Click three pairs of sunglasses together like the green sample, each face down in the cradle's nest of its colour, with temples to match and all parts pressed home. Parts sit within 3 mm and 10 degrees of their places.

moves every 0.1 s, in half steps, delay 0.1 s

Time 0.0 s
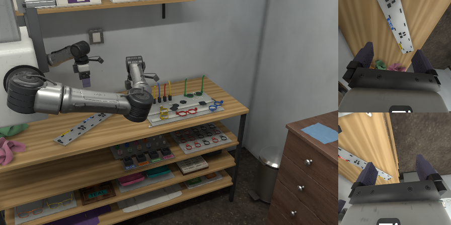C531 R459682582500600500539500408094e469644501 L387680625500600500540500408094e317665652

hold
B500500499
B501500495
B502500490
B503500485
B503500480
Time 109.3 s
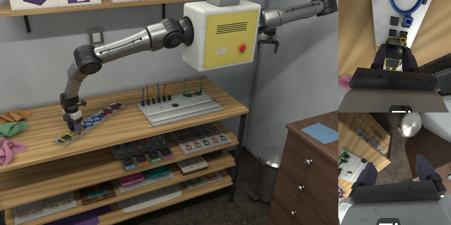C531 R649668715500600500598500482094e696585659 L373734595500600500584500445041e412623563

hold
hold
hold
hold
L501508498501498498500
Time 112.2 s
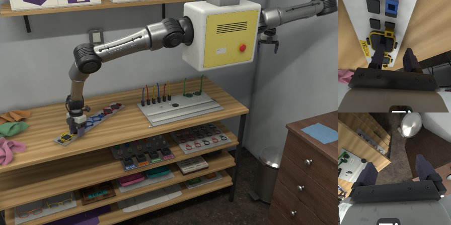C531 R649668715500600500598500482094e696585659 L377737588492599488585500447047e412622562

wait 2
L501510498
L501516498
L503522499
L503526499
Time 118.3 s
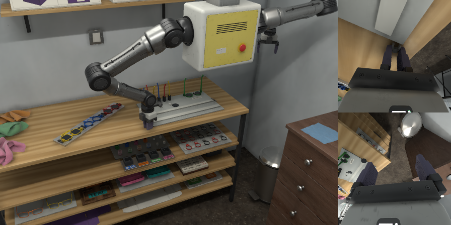C531 R649668715500600500598500482094e696585659 L470741611500600500565501424016e419646570

hold
L500500500500500500495
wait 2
L500492500
L498482499
L492464499500496500500
L482450497500492500500
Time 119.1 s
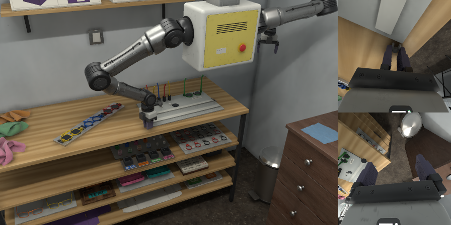C531 R649668715500600500598500482094e696585659 L470740611500600500565501424016e418645569

L460448491498480499500
L434456482498468499500
L406474475500454500500
L388488471500444500500
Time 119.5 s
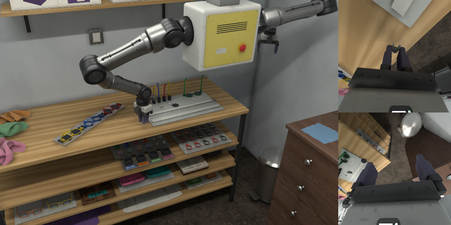C531 R649668715500600500598500482094e696585659 L462730609500600500575500433016e414633564

L378496469500440500500
L374500469502440501500
L375500468502440501500
L376500468500440500500
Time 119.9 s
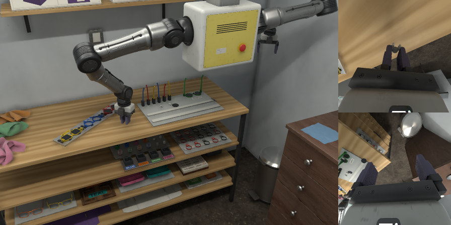C531 R649668715500600500598500482094e696585659 L437728602500600500595500470016e412618558

L376500468500438500500
L376500468500438500500
L376498468500440500500
L378498469500442500500
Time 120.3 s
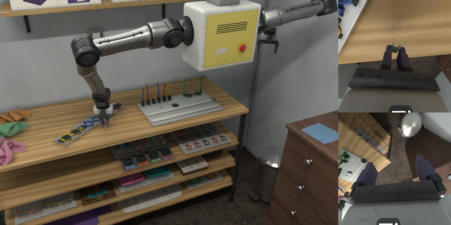C531 R649668715500600500598500482094e696585659 L411728595500600500599500515016e412611555

L384500471499444502500
L392502473499446502500
L407504477500452500500
L422506479500460500500
